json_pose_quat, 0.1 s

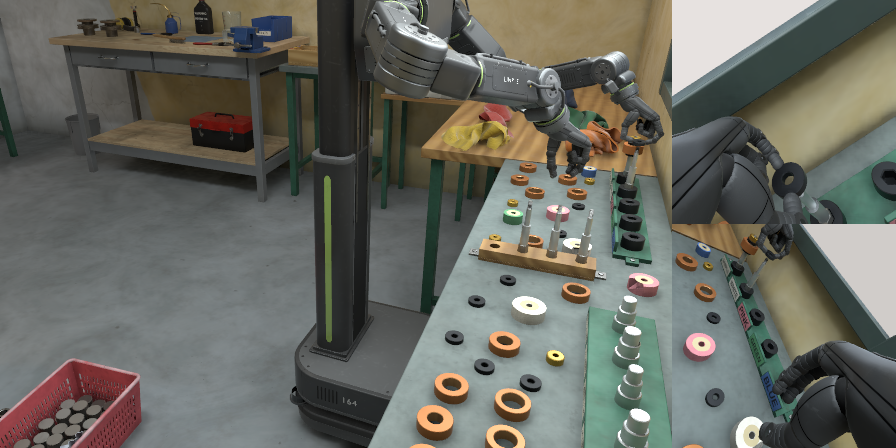R 449 -196 171, 2 2 -100, 79 61 2, 26, tips 13 20 105, 19 58 105, 5 59 105, -9 34 56, -18 33 50. L 612 147 146, 0 -21 -98, -100 0 0, 15, tips 14 -20 91, 14 -57 92, 5 -37 54, -8 -35 48, -18 -34 44. Base. Camera 442 -1351 563, -35 83 -43, 92 39 0
{"right": {"position": [0.449, -0.196, 0.171], "rotation": [0.005, 0.441, 0.898, 0.011], "gripper": 0.026, "thumb": [0.013, 0.020, 0.105], "index": [0.019, 0.058, 0.105], "middle": [0.005, 0.059, 0.105], "ring": [-0.009, 0.034, 0.056], "little": [-0.018, 0.033, 0.050]}, "left": {"position": [0.612, 0.147, 0.146], "rotation": [0.076, 0.703, -0.703, 0.074], "gripper": 0.015, "thumb": [0.014, -0.020, 0.091], "index": [0.014, -0.057, 0.092], "middle": [0.005, -0.037, 0.054], "ring": [-0.008, -0.035, 0.048], "little": [-0.018, -0.034, 0.044]}, "base": [0.000, 0.000, 0.000]}

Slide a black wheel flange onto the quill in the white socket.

{"right": {"position": [0.419, -0.259, 0.159], "rotation": [-0.002, 0.429, 0.903, 0.004], "index": [0.020, 0.059, 0.106]}, "left": {"rotation": [0.075, 0.704, -0.703, 0.075], "gripper": 0.012, "thumb": [0.014, -0.021, 0.090], "index": [0.014, -0.053, 0.090], "middle": [0.005, -0.037, 0.055], "ring": [-0.008, -0.035, 0.049], "little": [-0.018, -0.034, 0.045]}}
